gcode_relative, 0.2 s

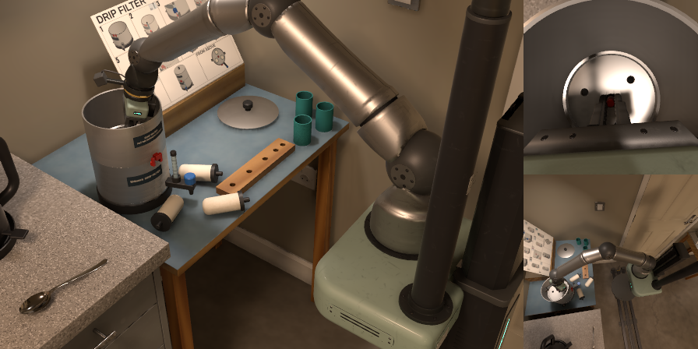R 732 74 939, 21 23 -95, 76 -65 0, 12. Base. Camera -284 891 1809, 48 -63 -61, -80 -60 -1

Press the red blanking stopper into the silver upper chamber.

G91 G1 X0.7 Y0.2 Z1.0 A0.0 B0.0 C0.0 S0.0
